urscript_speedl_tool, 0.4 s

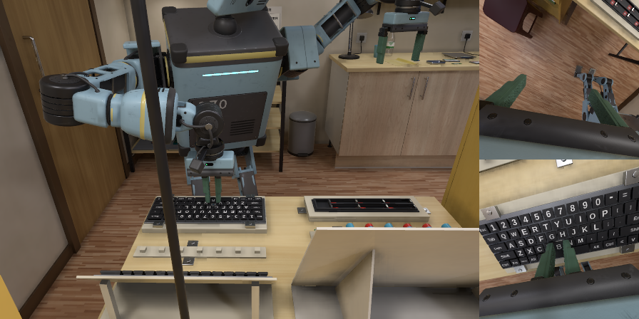R -78 460 692, 0 100 -1, -100 0 3, 16. L 457 174 969, 0 100 0, -96 0 -27, 110. Base. Camera 1357, -1 46 89, 100 2 0

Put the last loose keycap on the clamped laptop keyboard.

speedl(in_tool([-0.003, 0.001, 0.001, 0.00, 0.00, 0.00]), a=5) # right
rq_move(225) # right
speedl(in_tool([0.000, 0.000, 0.000, 0.00, 0.00, 0.00]), a=5) # left
rq_move(0) # left
set_base([0.000, 0.000, 0.000])
